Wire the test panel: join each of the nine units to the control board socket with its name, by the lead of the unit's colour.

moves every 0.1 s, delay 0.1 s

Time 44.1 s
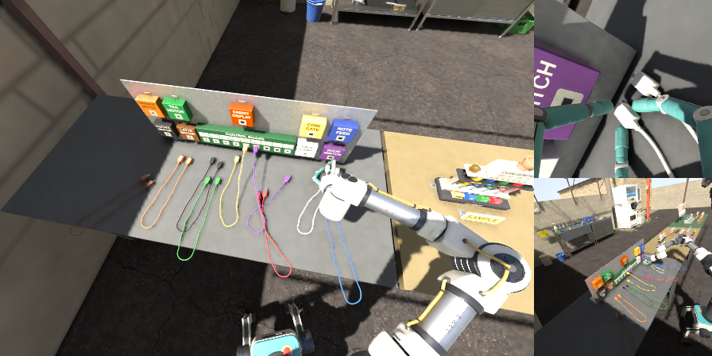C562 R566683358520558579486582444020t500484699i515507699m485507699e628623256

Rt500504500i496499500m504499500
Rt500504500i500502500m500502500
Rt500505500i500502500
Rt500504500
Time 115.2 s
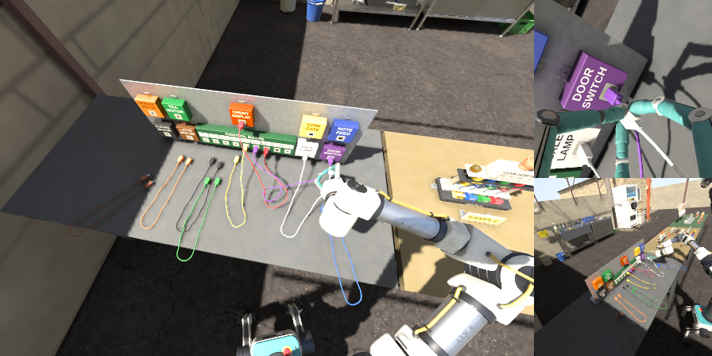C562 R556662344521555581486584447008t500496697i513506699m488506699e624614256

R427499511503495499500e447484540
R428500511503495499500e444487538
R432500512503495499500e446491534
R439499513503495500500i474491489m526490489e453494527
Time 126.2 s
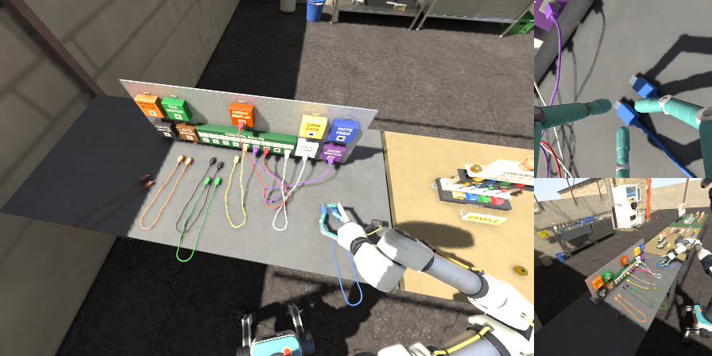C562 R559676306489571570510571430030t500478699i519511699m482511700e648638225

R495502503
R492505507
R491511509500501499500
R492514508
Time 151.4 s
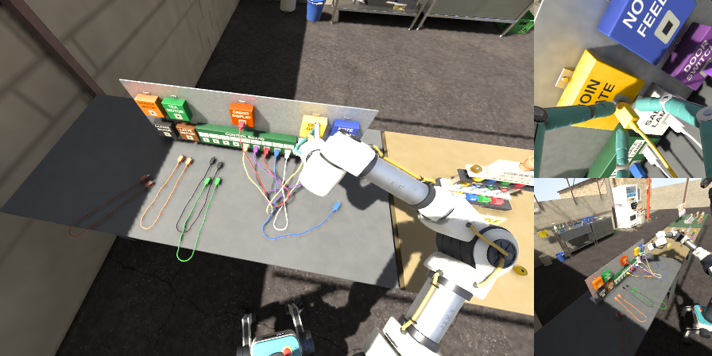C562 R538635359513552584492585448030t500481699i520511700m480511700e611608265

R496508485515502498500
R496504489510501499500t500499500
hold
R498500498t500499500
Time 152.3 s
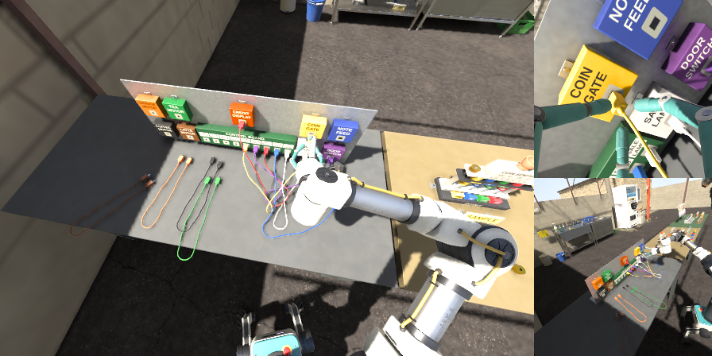C562 R537637355516535592494594466025t500481700i517509700m484509700e612610265

R499504497516500497500t500505500i495497500m506497500
R499502498512500498500t500505500i495497500m505497500
Rt500505500i495497500m505497500
Rt500505500i495497500m506497500
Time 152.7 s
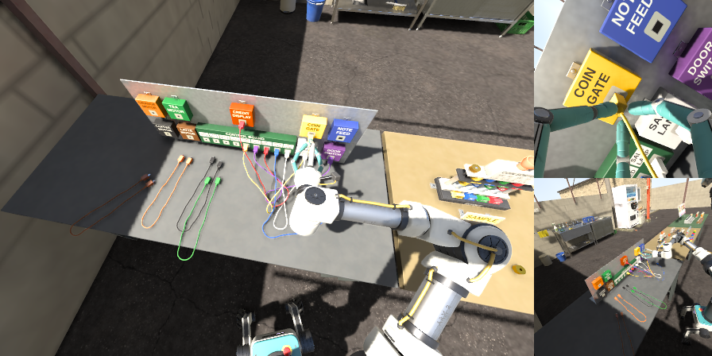C562 R538638355517519597497598482010t500488699i510506700m491506700e612612267

Rt500505500i495497500m505497500
Rt500500499i495497500m501499499
R499499500t500499500i495497500
R500498500t500505499i495498498m507495497
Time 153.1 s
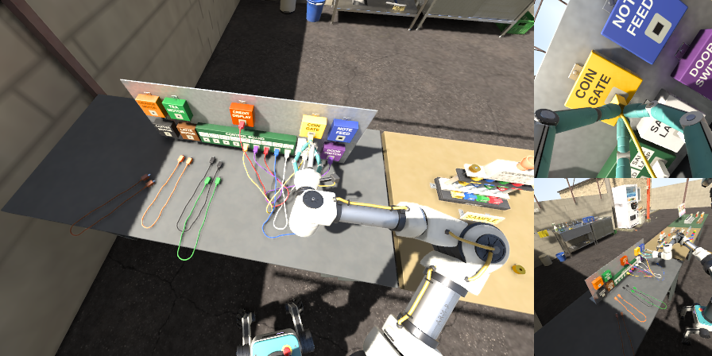C562 R538638355517518597497598483004t500489700i506503700m493505700e612612267

R500496500t500510497i491495495m513493495
R501495500t500512496i489494494m515492494
R501495501t500510497m513492495
R501496503t500509497i490494495
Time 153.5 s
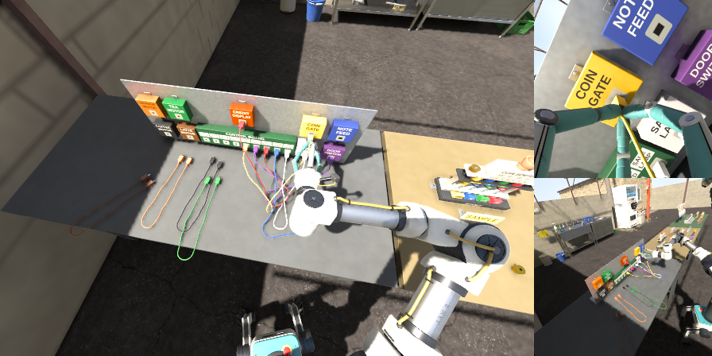C562 R538637355517518597497598483002t500492699i505503699m494505700e612612266

R501497505t500510496i488493494m514490494
R502499508t500511496i487492494m516489493
R503500509t500512496i486491494m517488493
R504500511e501502499
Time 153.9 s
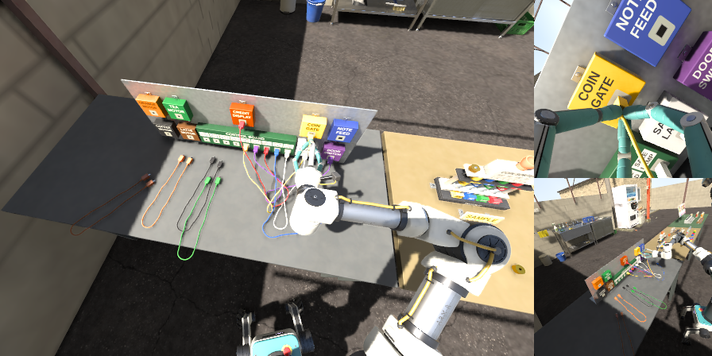C562 R538637357517518597497598483001t500492699i504504699m494506700e613613267

R505500513
R505500515
R504499513
R504500514
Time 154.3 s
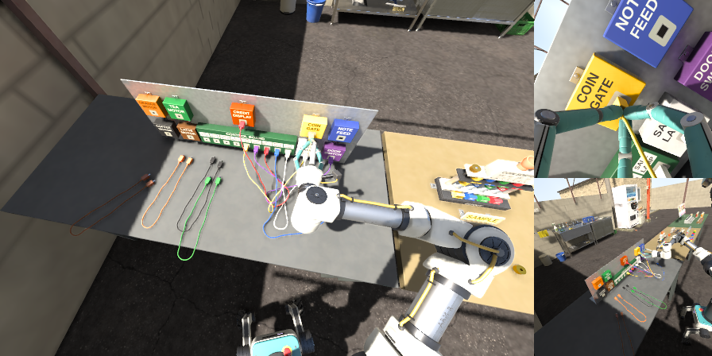C562 R539637358517518597497598482002t500493699i505505699m495507699e613612267

hold
hold
R502500508t500510496m516487493
R501499503t500504498i492493496m509491496
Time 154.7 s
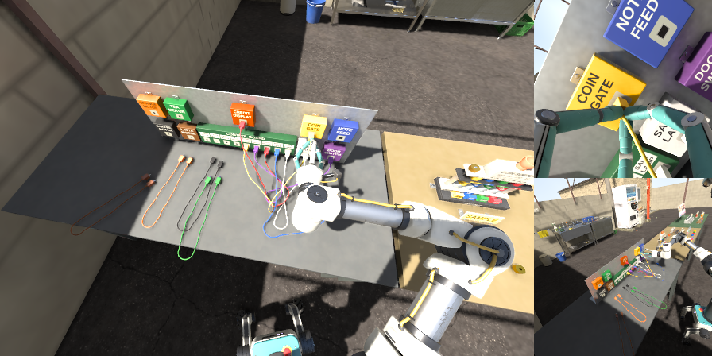C562 R539637358516518597497598482002t500494698i505505699m495507699e614612267

R500499501t500494500i504500499m496498499
R500498499t500487501i513506501m488503500
R499497498t500486502i514507502m486505501
R499496497500500500500t500489501i511506501m486505501
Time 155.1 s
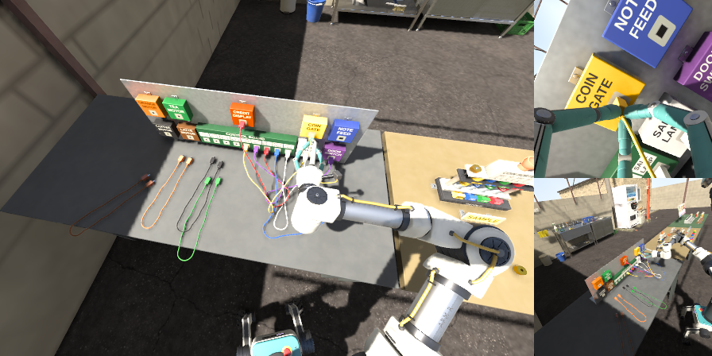C562 R539636357517518597497598482015t500484699i512507699m491507698e613612265

R497489494496500500500t500497500i504502500m491503501
R497481490490500501500m499500500
R496473483485500503500t500501500i499500500e500483491
R495471477481500504500
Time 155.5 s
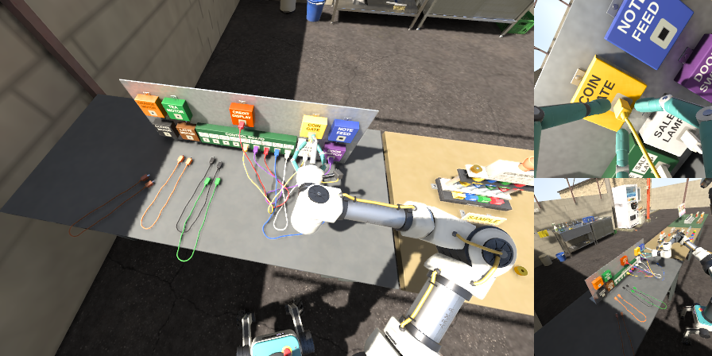C562 R539633355517524596496597476032t500478699i519511699m480511699e613608264

R494474470479500504500m501500500
R493479467478500504500m501500500
R493485466478500504500
R494489467480500504500
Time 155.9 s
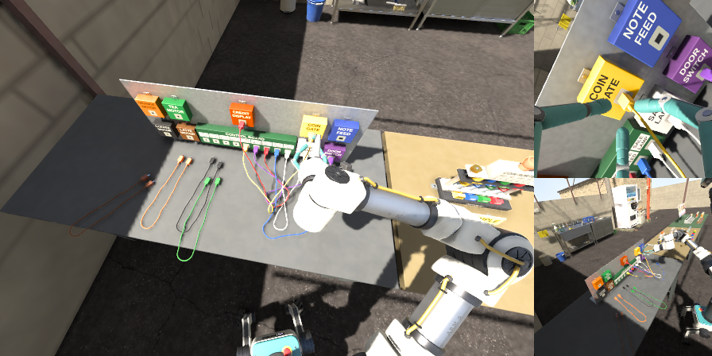C562 R537627345516546587492589454030t500478699i518511699m481511699e611602261

R495492472483500503500
R496493478487500502500
R497495486492500501500
R498497493
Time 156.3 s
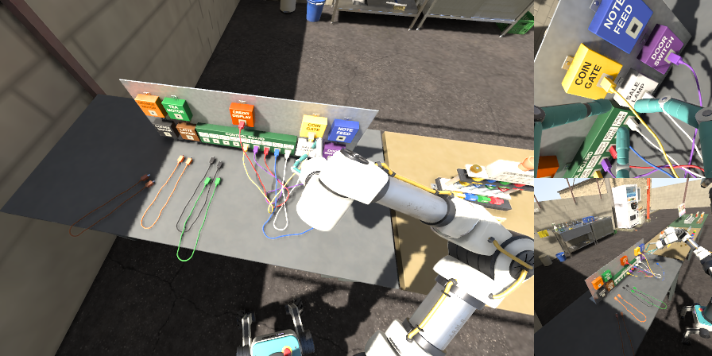C562 R535626336514563577489578438030t500478699i518511699m482511699e610600261

hold
hold
hold
hold
B499497500
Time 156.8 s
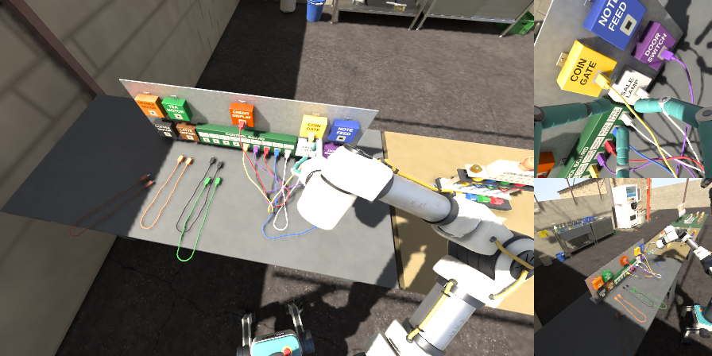C562 R535626335514564576489577437030t500478699i518511699m482511699e610600261

B496488500
B491475500
B486462499
B483451499
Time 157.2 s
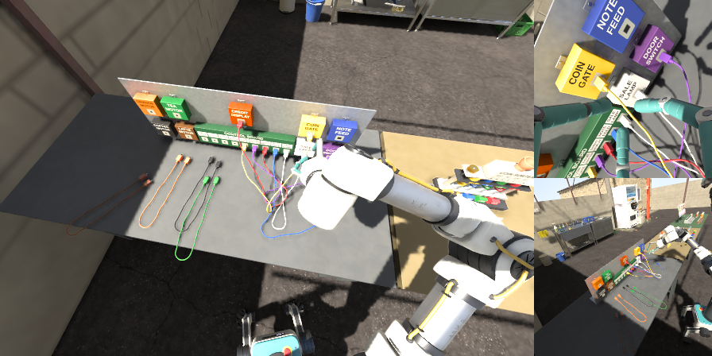C562 R537625335514564576490577437030t500478699i518511699m481511699e616600261

B480444499
B478439499
B477438499
B478440499
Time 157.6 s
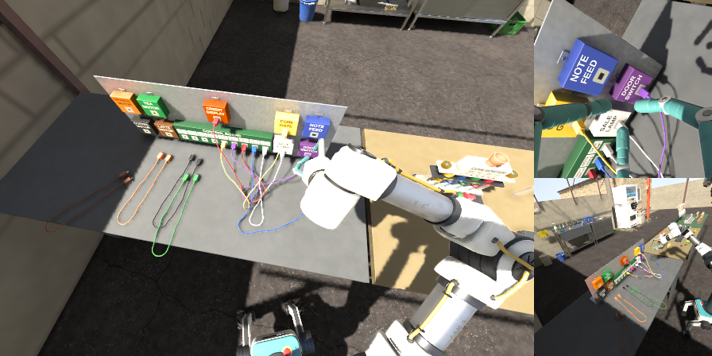C562 R537626335514564576489577437030t500478699i518511699m482511699e615600260

B480445499
B482453499
B486462499
B490474499
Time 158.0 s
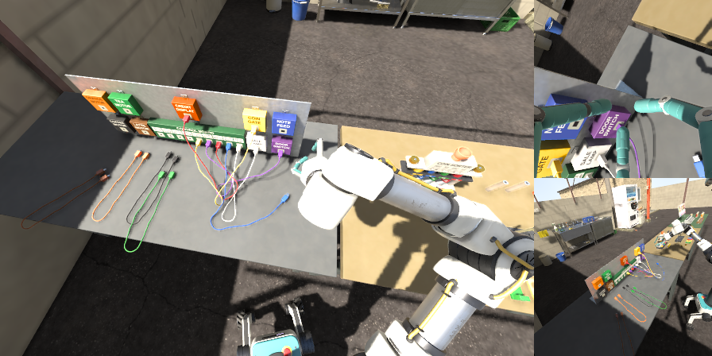C563 R534626335513564576489577437030t500478699i518511699m482511699e609600261

B495487500
hold
hold
hold
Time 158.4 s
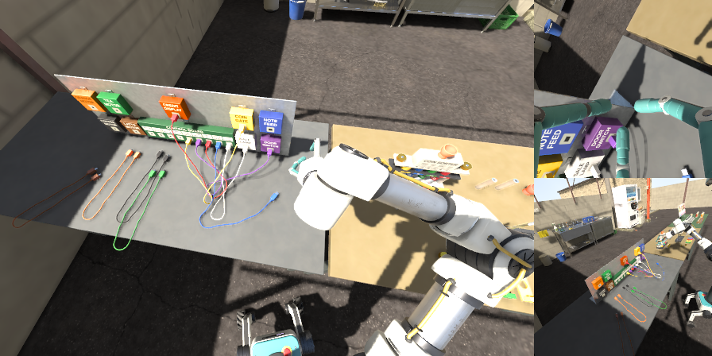C563 R533626334513564576489577437030t500478699i518511699m482511699e606599261

hold
hold
hold
hold
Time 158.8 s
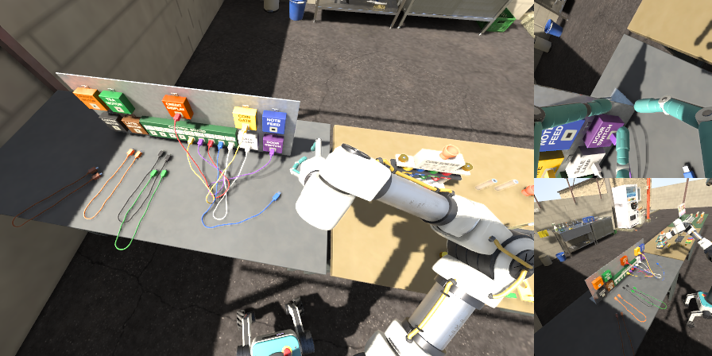C562 R535626335514564576489577437030t500478699i518511699m482511699e609600261

hold
hold
R496502497500501500500
R493506495500502500500
